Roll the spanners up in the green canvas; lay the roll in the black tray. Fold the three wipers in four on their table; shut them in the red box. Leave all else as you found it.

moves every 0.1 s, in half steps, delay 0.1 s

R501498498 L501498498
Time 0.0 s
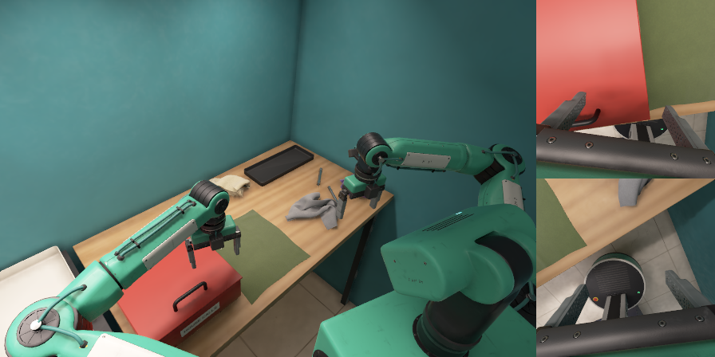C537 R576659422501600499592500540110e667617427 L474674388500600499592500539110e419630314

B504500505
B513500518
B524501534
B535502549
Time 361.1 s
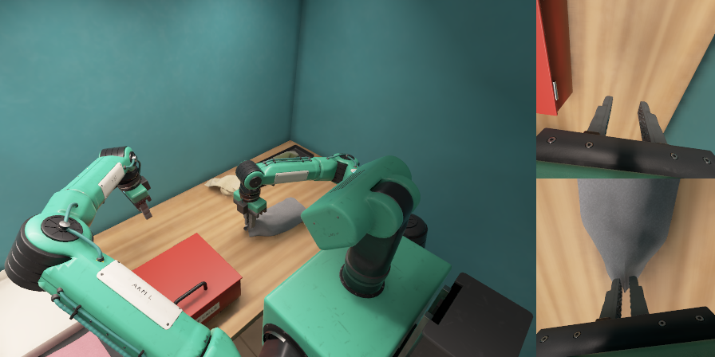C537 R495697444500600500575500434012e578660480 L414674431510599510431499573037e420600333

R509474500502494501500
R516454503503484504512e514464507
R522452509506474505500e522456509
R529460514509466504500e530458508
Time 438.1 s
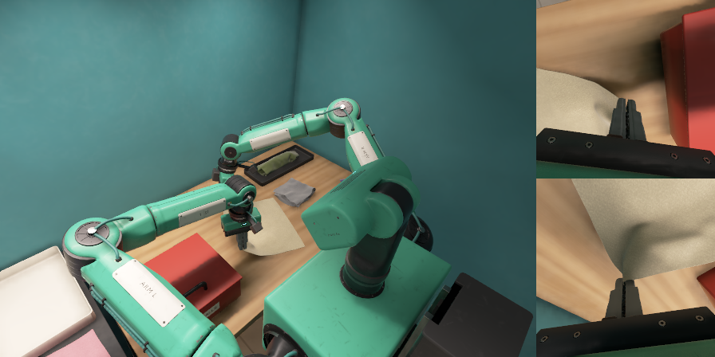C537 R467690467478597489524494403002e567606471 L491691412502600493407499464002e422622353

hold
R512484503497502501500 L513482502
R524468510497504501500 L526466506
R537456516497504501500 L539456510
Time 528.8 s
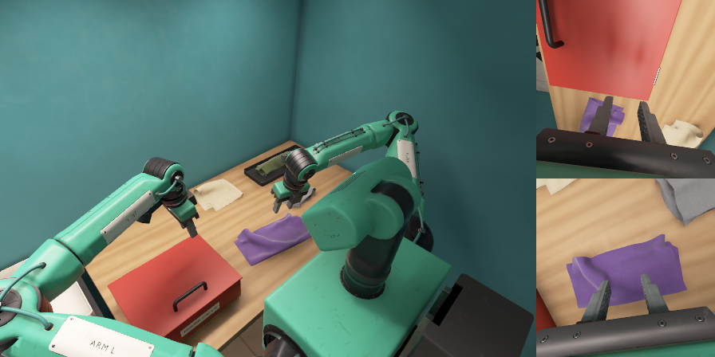C537 R522678444482596519586506551044e613616477 L454664403513598512432500573036e407617312

hold
hold
hold
R501498498
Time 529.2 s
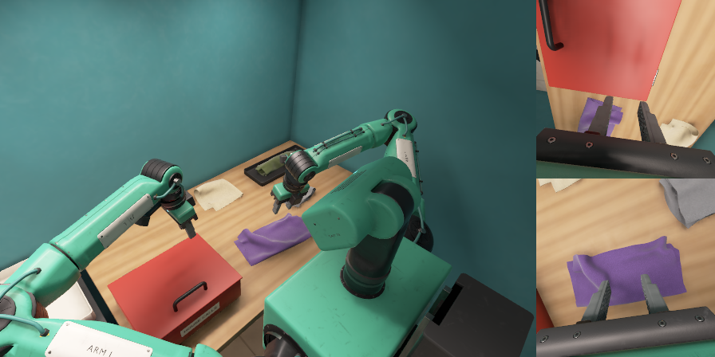C537 R522678444481596520585505553044e613616477 L454663403513598512432500573036e407617312

L503500499500500500495
R500504496498500499500 L507502504498500499500
R498510495497500496503 L513504509496502498494
R496520494498498495500 L522508518496502498495e506496532
R494526490498498495500 L532514525496502498500e510496543
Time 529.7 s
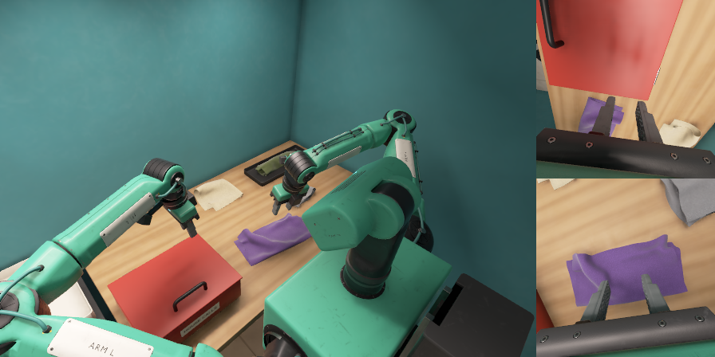C537 R522680443483597519585505553047e611616477 L456664405514599510432502573026e408617316

R493532488498500495500 L540518533496504498494e512500553
R493538488496500494500 L544520537496504498500
R492540489496500494500 L548522539496502498495
R494542490498500495503 L548526539497502496500
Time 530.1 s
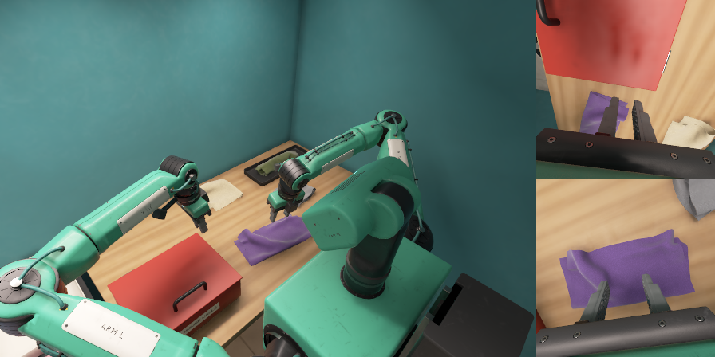C537 R520688441487598517585502553047e604619479 L464668412515599507434505575015e411617328

R494538490497498496500e473510505 L546528538497504496495
R496534494497498496500 L543530535496502498500
R499532497 L540534531496502498500
R498534499 L540538531496502498500
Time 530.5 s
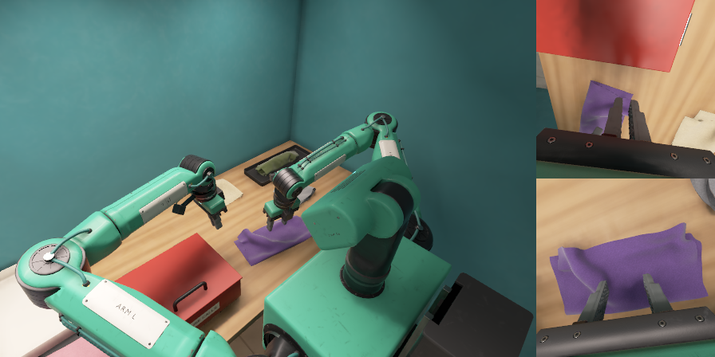C537 R519696440491598515584500554050e600621480 L474675420517599504435508576010e415620341

R496534503 L540544531498502499500
R496534503 L541550529498502499497
R498530504 L539552526497502496500
R496526503 L538554523496504498500e523528545
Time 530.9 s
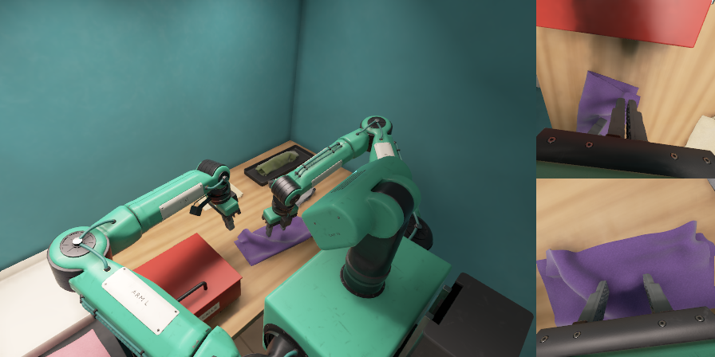C537 R518704441491598515584500554050e598625481 L483685427518598501437511577004e420626351

R496518503 L531550519e520524537
R499512502 L524544514498502499500e515522528
L514540507e512522521
L512536503e506524514
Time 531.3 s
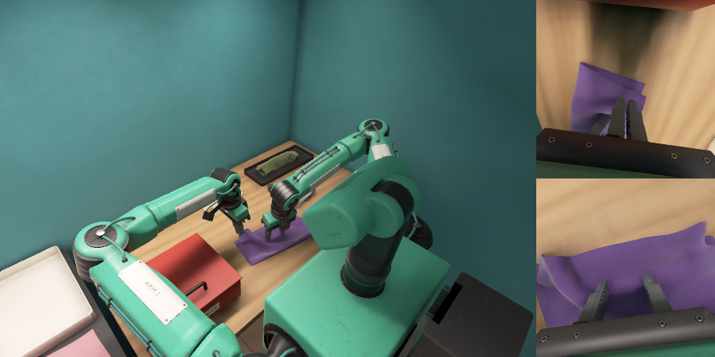C537 R517707442490598515584500554050e597627481 L489695431519598498438513578004e424629357

L508536502
L508534502
L508530502
L506524501
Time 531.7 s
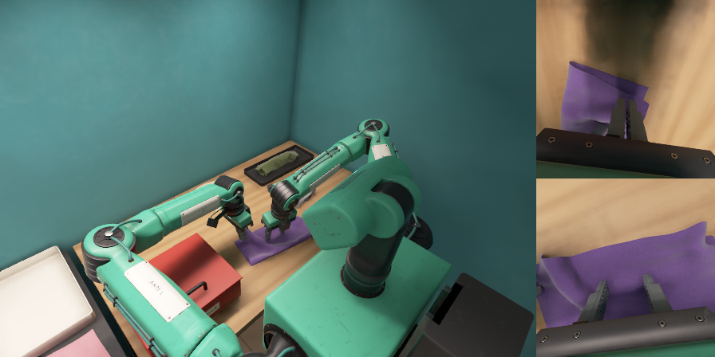C537 R517707442490598515584500554050e597627481 L491704432519598498438514578004e425634360

L503518499
L501512498
L497504496500500500497
L493502492
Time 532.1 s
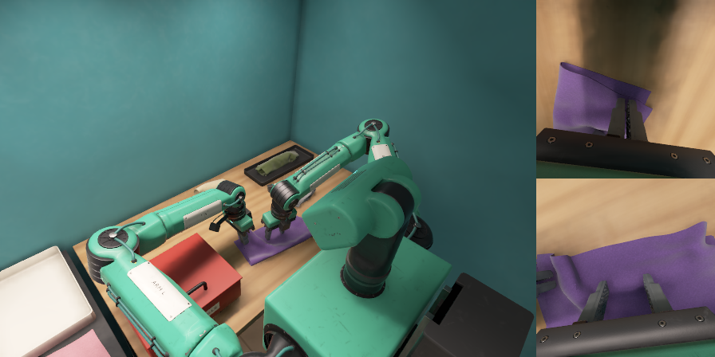C537 R517707442490598515584500554050e597627481 L492707432519598498438513578004e425636360

L488502488500500500506
L486502484
L484502483
L484502483
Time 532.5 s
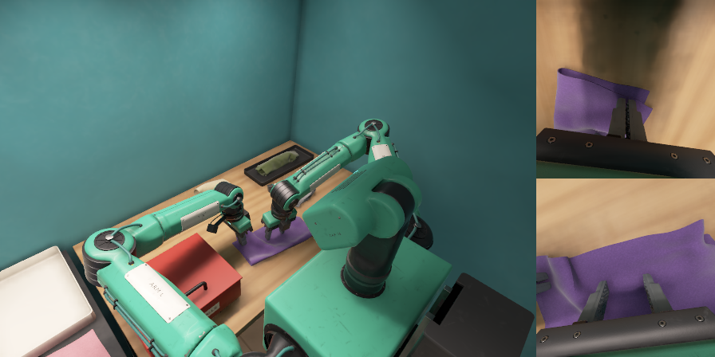C537 R517707442490598515584500554050e597627481 L490708430519598498438513578003e423636358

L484502483
L486502484
L488502488
L494502490
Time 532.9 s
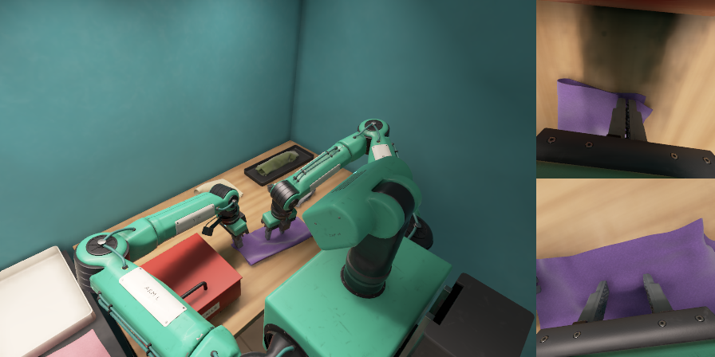C537 R517707442490598515584500554050e597627481 L487707428519598498438513578003e421636355

L496502494
hold
hold
L495486493
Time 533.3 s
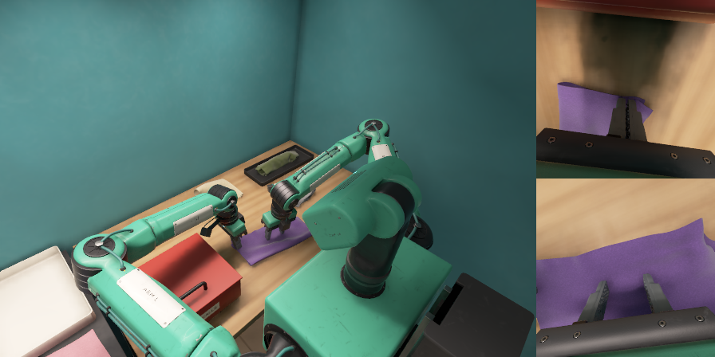C537 R517707442490598515584500554050e597627481 L486707427519598498438513578003e421636355

L491466491500500500505
L488440488502500501500
L487422480504498502505
L486414473505496504500e491446469
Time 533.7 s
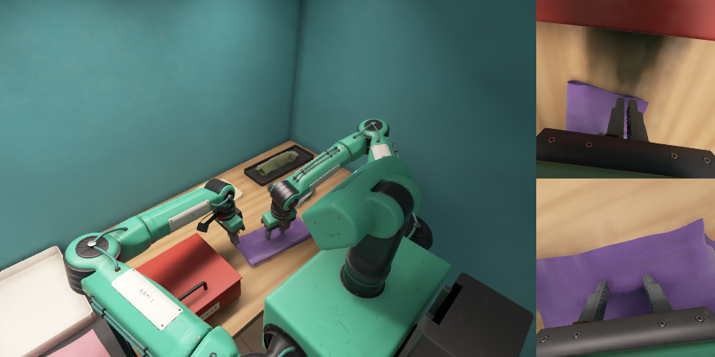C537 R517707442490598515584500554050e597627481 L484696425519598500438512577011e419630350

L486416469505496504504e491446464
L488422465505498504500
L486432460505498504504
L485442457504498502500
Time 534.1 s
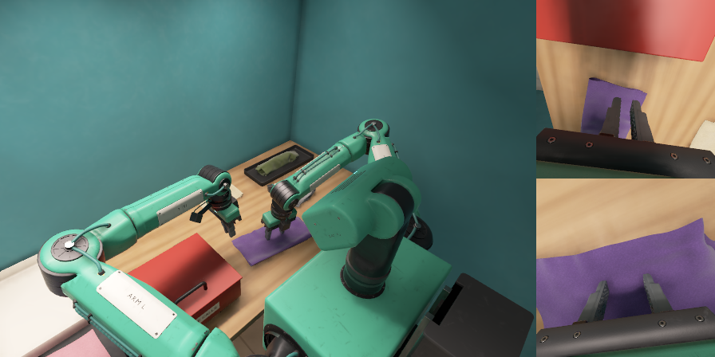C537 R517707442490598515584500554050e597627481 L480680418515599504436507576019e416619341

L481450453504498502505
L479454447501496503500
L479456443501496503504
L477460438
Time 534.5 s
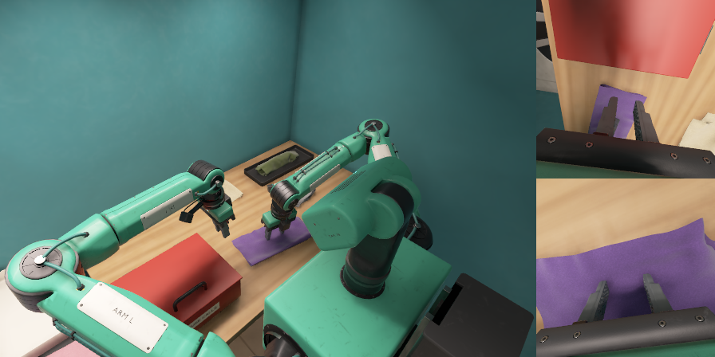C537 R517707442490598515584500554050e597627481 L476670408513599506434504575028e412615330

L474460431502498501504e484484428
L471464428502498501500
L468468424501498503504
L467472417501498503500
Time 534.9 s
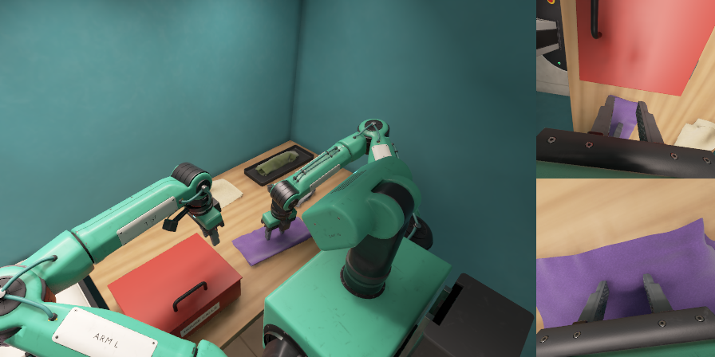C537 R517707442490598515584500554050e597627481 L469662392512599508433502574036e409612312

L467476417501498503503
L468484420501498503500e493510410
L473490429e497510416
L479494443
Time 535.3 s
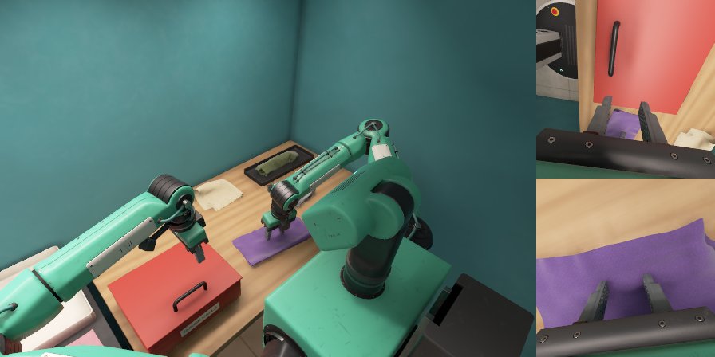C537 R517707442490598515584500554050e597627481 L462659376510599510432500573039e407614292

L485498462500500500500
L492498480
hold
hold
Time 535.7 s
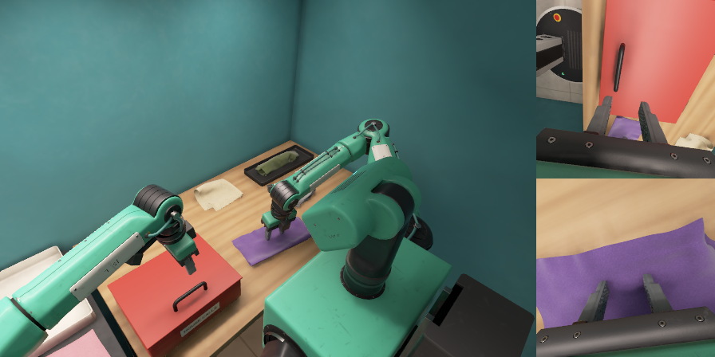C537 R517707442490598515584500554050e597627481 L460658371510599510432500573039e407616286

hold
hold
R500502500500500500494
hold
hold
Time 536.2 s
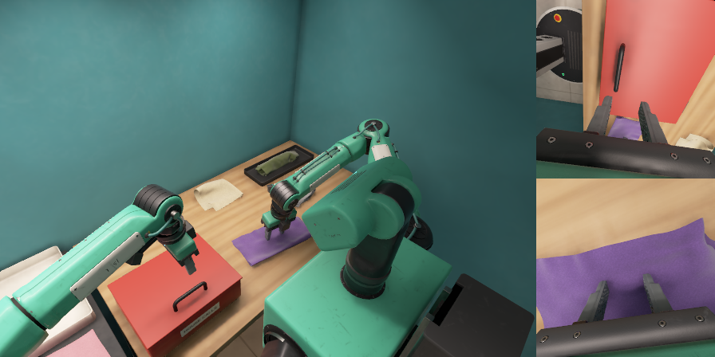C537 R517707442490598515584500554044e597627481 L460658371510599510432500573039e407616286

R501500498500500500497
hold
hold
R503502499500500500495
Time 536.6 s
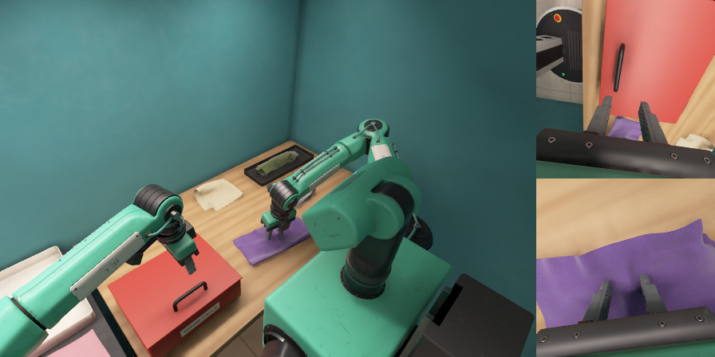C537 R517707442490598515584500554041e597627481 L460658371510599510432500573039e407616286

hold
hold
R503502499500500500494
hold
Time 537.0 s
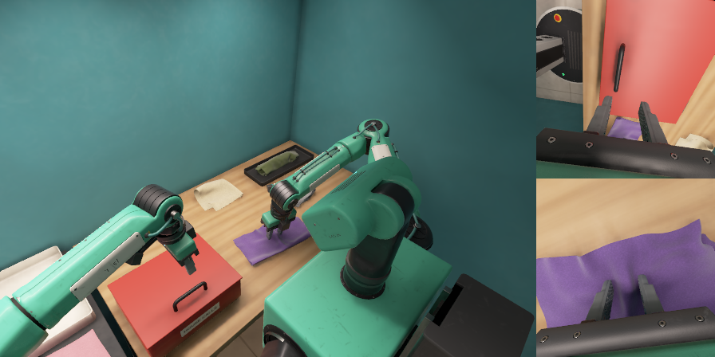C537 R517707442490598515584500554030e597627481 L460658371510599510432500573039e407616286

R503500499500500500497
hold
hold
hold
R501500498500500500494
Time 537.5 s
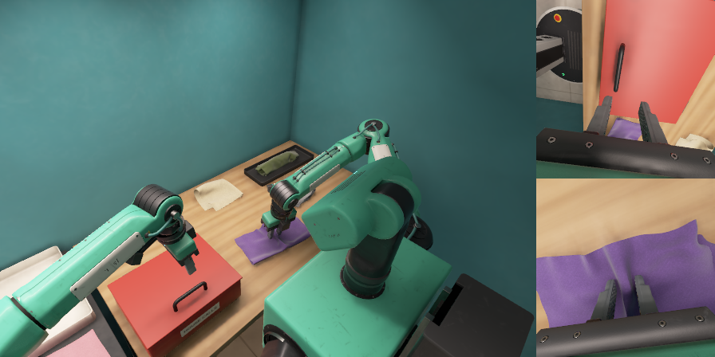C537 R517707442490598515584500554027e597627481 L460658371510599510432500573039e407616286

hold
hold
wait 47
R503500499500500500494
hold
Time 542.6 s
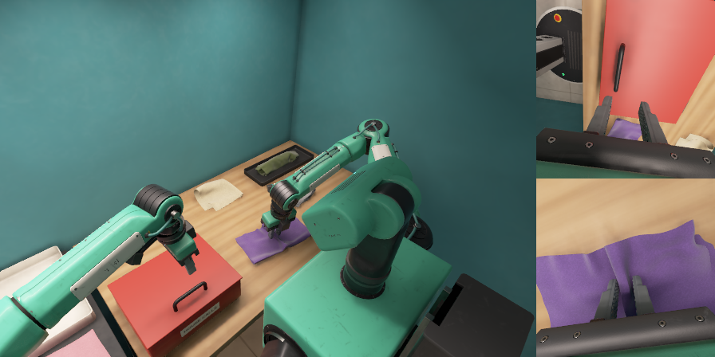C537 R517707442490598515584500554021e597627481 L460658371510599510432500573039e407616286

R501500498500500500495
hold
R503502499500502500497
hold
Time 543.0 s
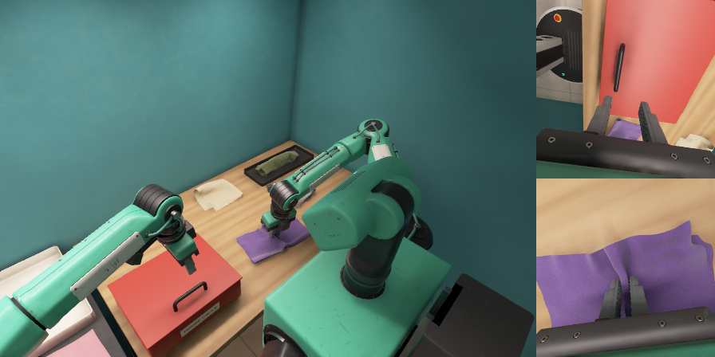C537 R517707442491598514584500554012e597627481 L460658371510599510432500573039e407616286

R503500499500500500496
hold
hold
hold
R501500498500500500497
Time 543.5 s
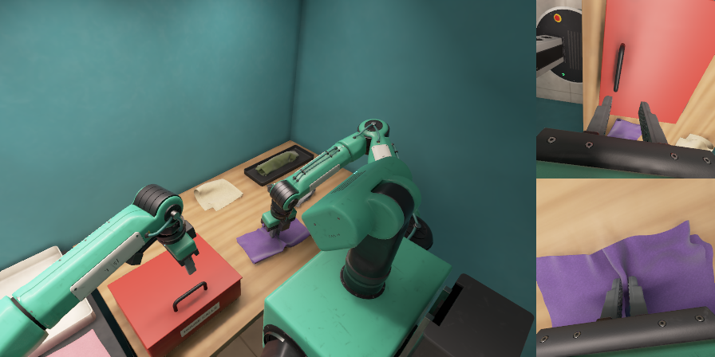C537 R517707442490598514584500554010e597627481 L460658371510599510432500573039e407616286

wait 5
R502498501
hold
R501498498500500500497
hold
hold
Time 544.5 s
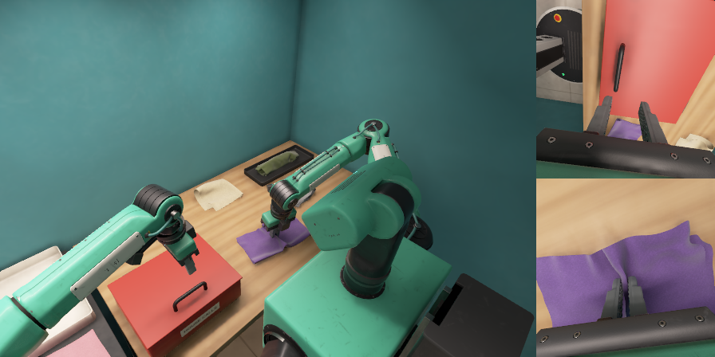C537 R517707442491599514584500554009e597627481 L460658371510599510432500573039e407616286

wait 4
R501492498
R501482498
R499472497e498478495
R497466496e496474494
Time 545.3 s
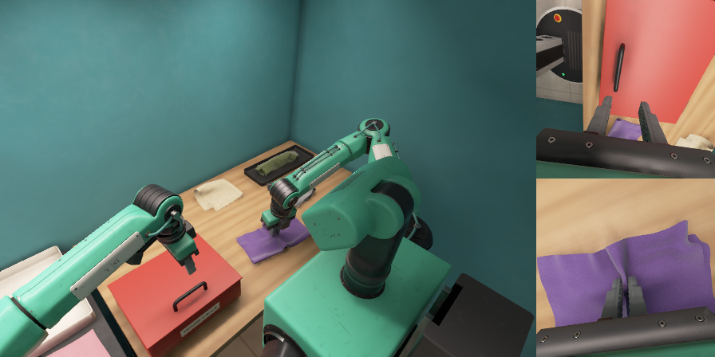C537 R517704442491599514584500554009e598625481 L460658371510599510432500573039e407616286

R495462496e497484496
R495462496e497486496
R497466496 L503500499
R499472497
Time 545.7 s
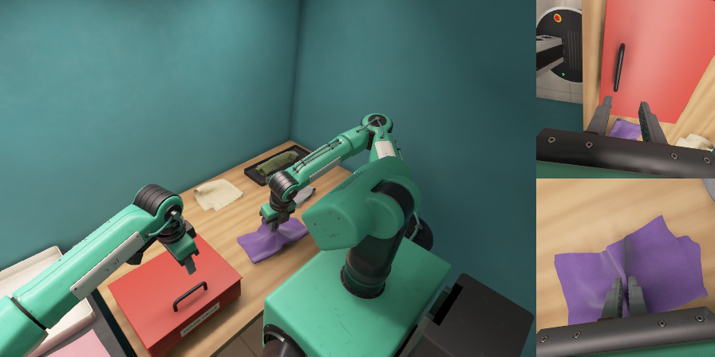C537 R516697441491599514584500554009e598621480 L460658371510599510432500573039e407616286

R499478497
R499484497
R499492497
R501496498
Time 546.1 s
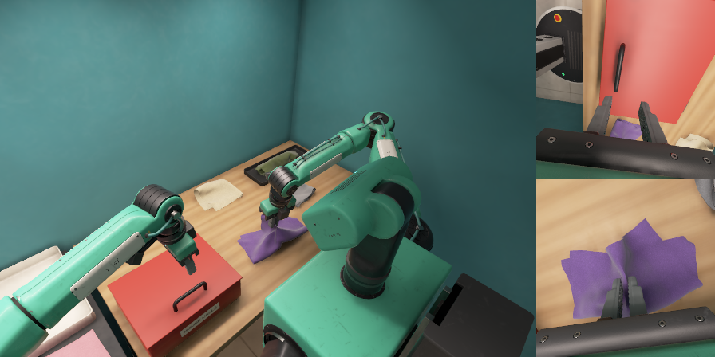C537 R515693441491599514584500554009e598619480 L460658371510599510432500573039e407616286

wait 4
R503500499
hold
hold
hold
R502506501
R502514501
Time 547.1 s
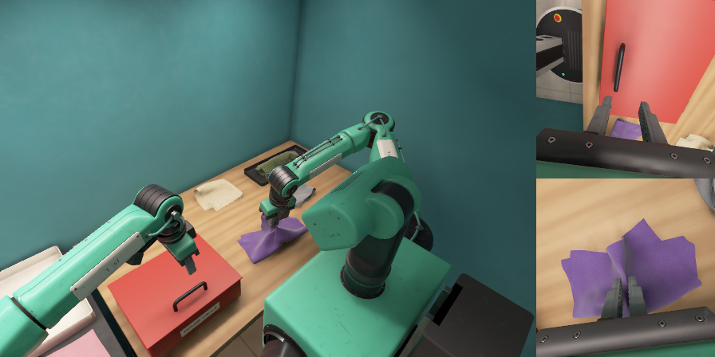C537 R516694441491599514584500554009e598620480 L460658371510599510432500573039e407616286

R504524500
R504528500
R504532500
R504532500
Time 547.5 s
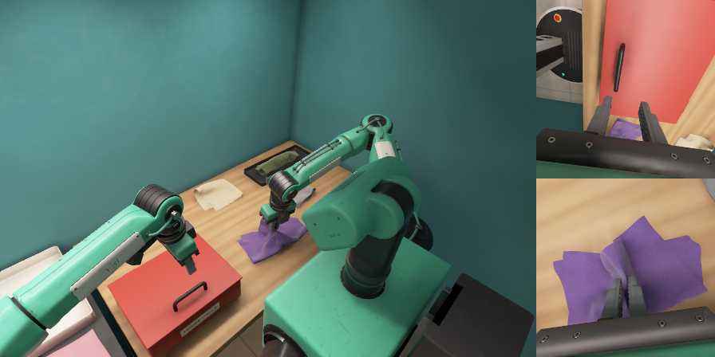C537 R516700441491599514584500554009e597623481 L460658371510599510432500573039e407616286

R506528501502500501500
R506524501
R504518500e496504500
R502512501500500500503
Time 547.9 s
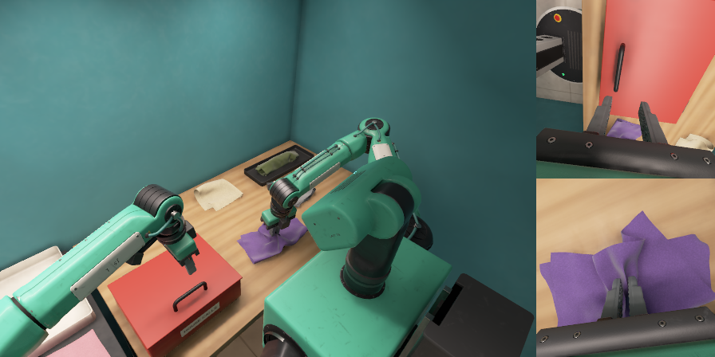C537 R517706441490598515584500554009e597626481 L460658371510599510432500573039e407616286

hold
R501498498500500500512
R501494498
R501492498
